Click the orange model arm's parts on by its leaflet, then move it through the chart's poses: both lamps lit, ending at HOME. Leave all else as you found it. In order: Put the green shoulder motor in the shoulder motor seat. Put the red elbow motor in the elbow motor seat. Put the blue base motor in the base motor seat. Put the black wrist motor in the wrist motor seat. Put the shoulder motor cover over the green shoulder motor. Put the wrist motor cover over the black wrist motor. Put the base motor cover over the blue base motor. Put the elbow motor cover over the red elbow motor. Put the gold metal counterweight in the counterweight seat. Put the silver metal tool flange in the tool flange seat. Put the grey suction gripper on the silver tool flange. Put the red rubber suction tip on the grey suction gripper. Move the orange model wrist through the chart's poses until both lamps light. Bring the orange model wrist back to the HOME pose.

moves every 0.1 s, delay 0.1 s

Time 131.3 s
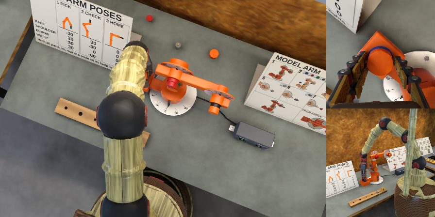C580 R481833338500600500592500538056e481681273

hold
R500492499
R500483499
R499472500500501500500
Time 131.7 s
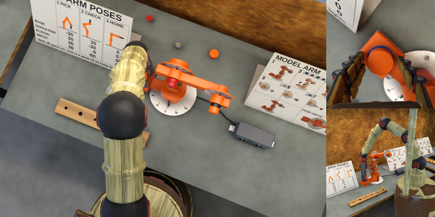C580 R480832338500600499592500538065e481681272

R496465501499502500500
R491459507499506499500
R485455514498512497500
R485454522498516496500
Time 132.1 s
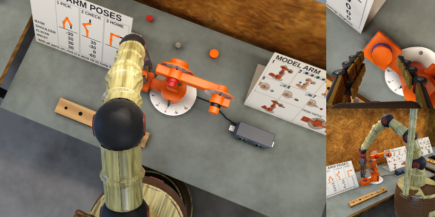C580 R478819339501600499594500535065e480674267

R490455528498518496500
R508462530498519496500
R528470528498519496500
R545480523499518496500
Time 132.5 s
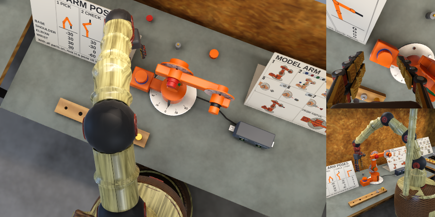C580 R475801350506600496599494511065e477672267

R554488518500518497500
R556496513501517498500
R555501511502517498500
R554506510502516498500
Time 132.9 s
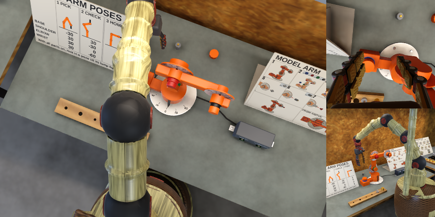C580 R495796359508599493598491485065e485676272

R554510508502515499500
R554515507503515500500
R554519505504515500500
R552523504504514501500
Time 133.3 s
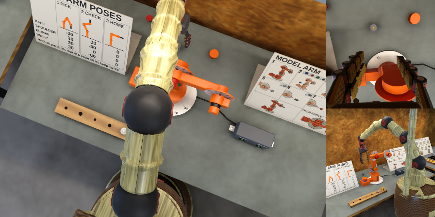C580 R518801363507599493592491463065e496682276

R549526504504514502500
R547530504504513503500
R545532503504513503500
R542535502503510502500
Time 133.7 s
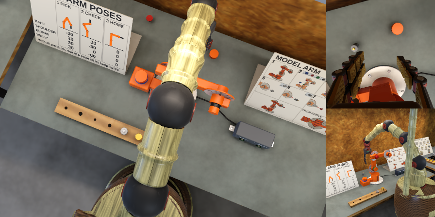C580 R538812366503600497583496444065e508690280

R537537501503507502500
R529536501
R521533500501501500500
R512527500
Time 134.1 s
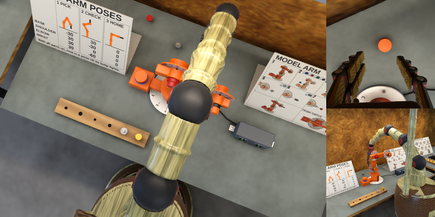C580 R554827367499600499576500435065e519702284

R506522499
R502512499
R500505498
hold
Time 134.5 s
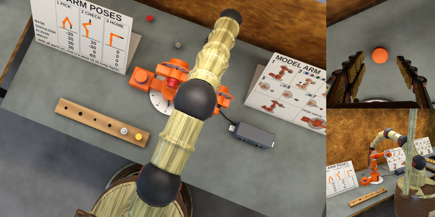C580 R558837367499600499576500435065e522710287

hold
R500506499501500500494
R499514499
R499520498
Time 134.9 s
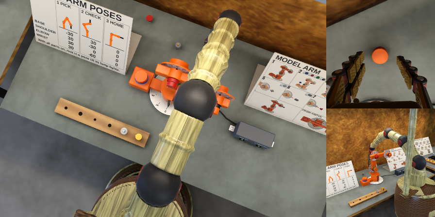C580 R558838367500600500576500435065e522710287

R499519499
R499516499
R499510499
R499504498
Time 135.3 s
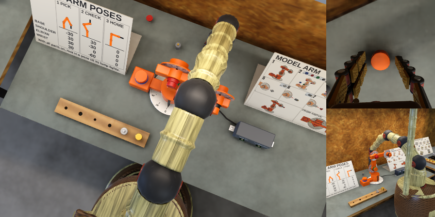C580 R557847367500600500576500435059e522715289

R500501498
hold
hold
R500498499500500500468
hold
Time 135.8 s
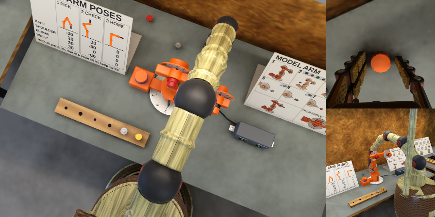C580 R557848367500600500576500435059e522716289

hold
hold
hold
hold
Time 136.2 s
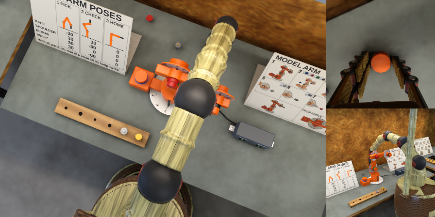C580 R557848367500600500576500435042e522716289

hold
hold
R500497499
R500489498
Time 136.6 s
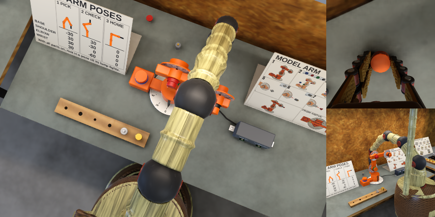C580 R557848367500600500576500435037e522716289

R500478497
R502466493501498500500
R503460487501495500500
R506455480501490500500
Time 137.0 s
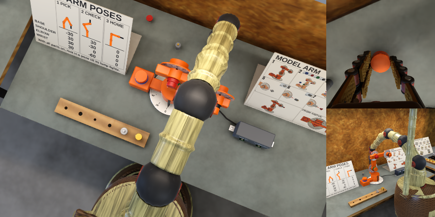C580 R557839366500600501578501437037e522710287

R508451475502485501500
R511449472504483502500
R514450470505483503500
R517452468506485504500
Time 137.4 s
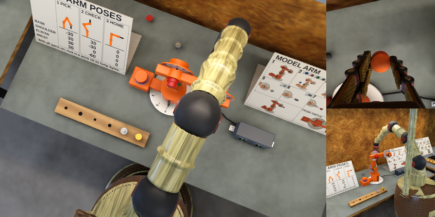C580 R561819356498600507589504454037e522693275

R520453469508488504500
R524454471510491504500
R526454472513494503500
R529456474515497502500
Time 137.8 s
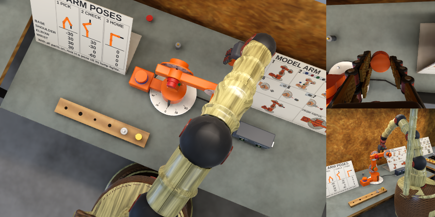C580 R569800344491598519594514470037e524678259

R530457475517501502500
R529460478518504501500
R527463480519506500500
R522467481519507499500
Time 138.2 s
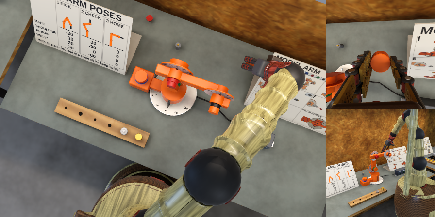C580 R582784334490590543593523473037e525668242

R519469482518508498500
R514470483517508497500
R511471483517509497500
R507472481517510496500
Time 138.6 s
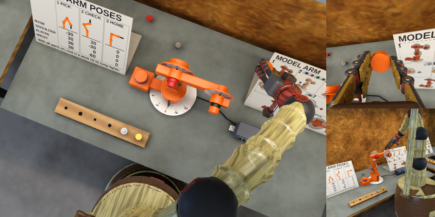C580 R589771327499575566591528470037e522662228

R503473481517510496500e482494476
R499474481517510496500
R497476481517510496500
R494476481517510495500
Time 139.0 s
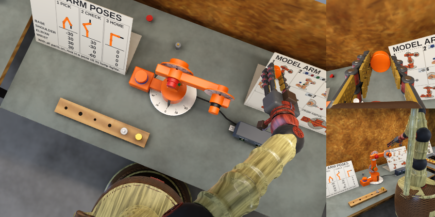C580 R591761319513557581588532464037e513659217

R492476480516510494500
R489474477514509495500
R487473475512507496500
R488473476508505497500
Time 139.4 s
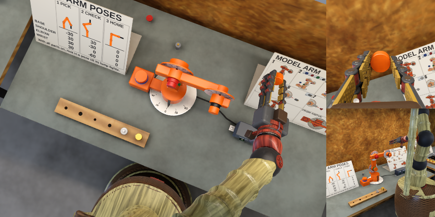C580 R588751310528536589585534459037e501660207

R491477481
R495486489501500500500
hold
hold
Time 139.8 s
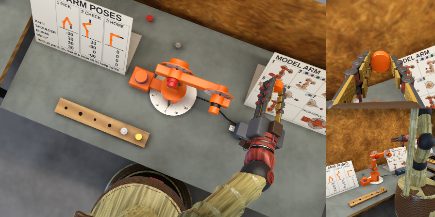C580 R584744304532531590584535458037e491659201

hold
hold
hold
R498497498
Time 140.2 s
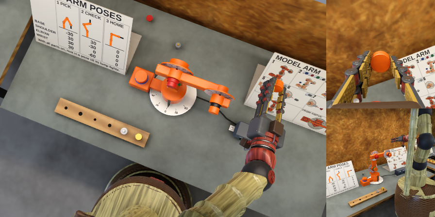C580 R585744304531531590584535459037e491659201

R498497498
R498497499
hold
hold
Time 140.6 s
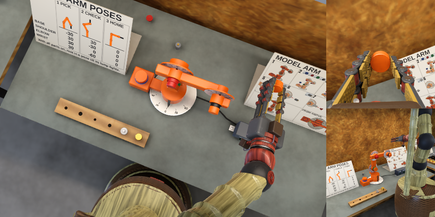C580 R584743304531531590584535459037e491659200

hold
B499501500
B497506500
B494513500
B490520500
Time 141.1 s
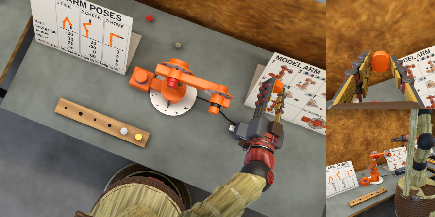C580 R583744304531531590584535459037e490659200

B487527500
B484533500
B481539500
B479544500
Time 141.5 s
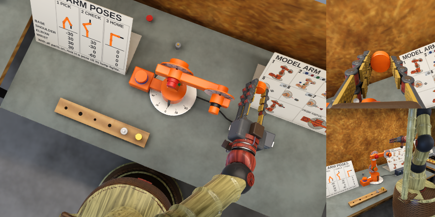C580 R569743302531531590584535459037e477659199

B477548500
B476550500
B475551499
B475552499
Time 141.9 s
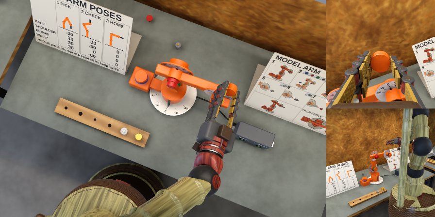C580 R547743301531531590584535459037e456659197

B475552500
B475550500
B477547500
B479543500
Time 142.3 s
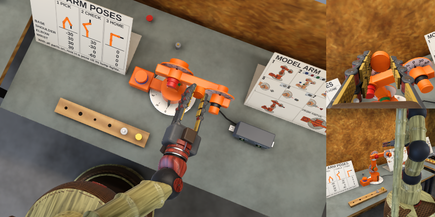C580 R524743298532531590584535458037e433659195

B481538500
B484533500
B487527500
B491519500
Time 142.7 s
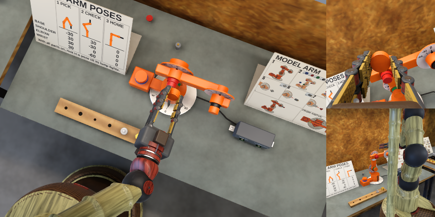C580 R507743297532531590584535459037e415659194

B494512500
hold
hold
hold
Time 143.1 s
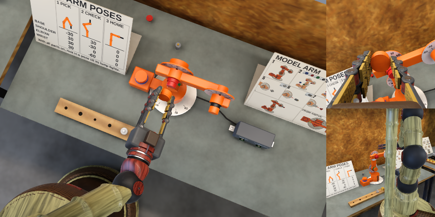C580 R502743297532531590584535458037e409659193

hold
hold
R498507498502499500500
R499519499504498501500
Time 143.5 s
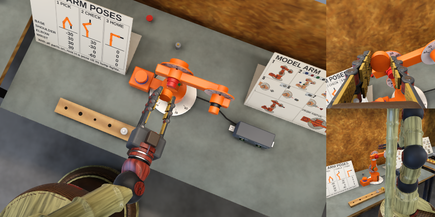C580 R502743296531531590584535459037e409659193

R501531501508498502500
R502536502512497503500
R500543499515499503500
R497546496516501503500
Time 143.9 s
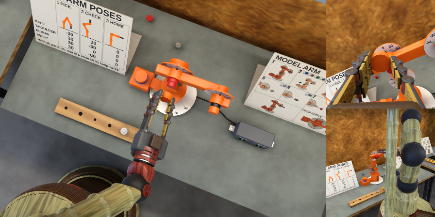C580 R503757297527520594584542467037e419665198

R495543496515504502500
R496534499513505501500
R499522506508504501500
R501511511504503500500
